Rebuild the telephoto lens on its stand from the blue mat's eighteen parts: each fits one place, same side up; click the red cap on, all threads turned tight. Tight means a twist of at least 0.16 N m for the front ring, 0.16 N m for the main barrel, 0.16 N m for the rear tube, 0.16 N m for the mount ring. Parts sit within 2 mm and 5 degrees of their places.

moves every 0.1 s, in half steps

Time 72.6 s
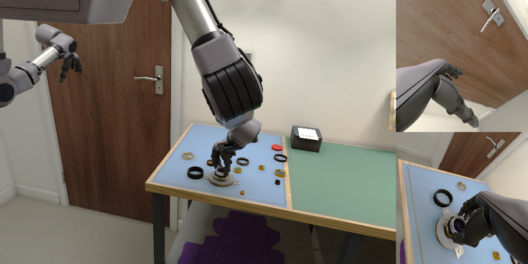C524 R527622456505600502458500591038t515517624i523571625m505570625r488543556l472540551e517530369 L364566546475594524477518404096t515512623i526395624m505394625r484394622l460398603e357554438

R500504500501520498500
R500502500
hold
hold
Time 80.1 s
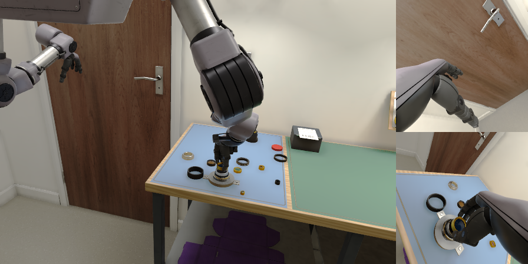C524 R527618456502600501473500596034t516521624i522569625m505570626r488543556l472540551e516527366 L364566546475594524477518404096t515512623i526395624m505394625r484394622l460398603e357554438

R497508497503502493500t500506500i500497500m500496499r500499501
R500510500501508498500l500500501
R499508502500518500500t500507499r500499502
R499506502500528500500
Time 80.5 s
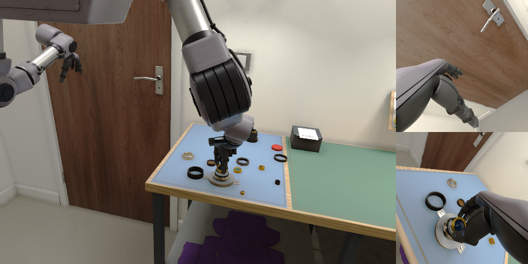C524 R527619456505600502480499598034t516520625i522569625m505570626r488542557l472540552e511530366 L364566546475594524477518404096t515512623i526395624m505394625r484394622l460398603e357554438

R499506502500532500500
R501506503501530498500t500509498i500496499
R500504500501520498500m500495498r500500499
Rt500510498r500501499
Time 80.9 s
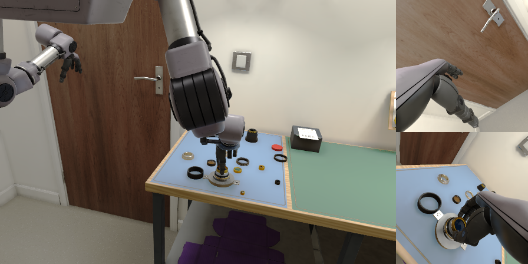C524 R527621456505600501500499600034t515520624i522569625m505570626r488542558l472540552e503533365 L364566546475594524477518404096t515512623i526395624m505394625r484394622l460398603e357554438

Rr500501498l500500499
Rt501509499
hold
hold
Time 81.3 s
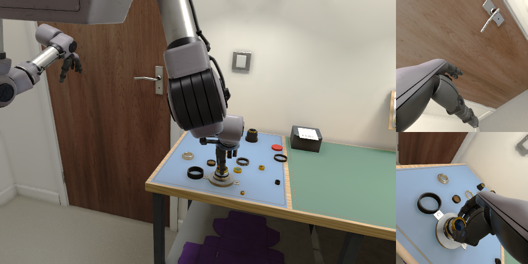C524 R527621456506600501501499600034t515520624i522569625m505570625r488543556l472540551e503533365 L364566546475594524477518404096t515512623i526395624m505394625r484394622l460398603e357554438

Rt500505499i500498499m500497499
R502500501t499500500i500501500m500500501
R502500501500502500500t500499500m500501500
hold
Rt500499500i500501500m500501499
R500496500i500502500m500501500
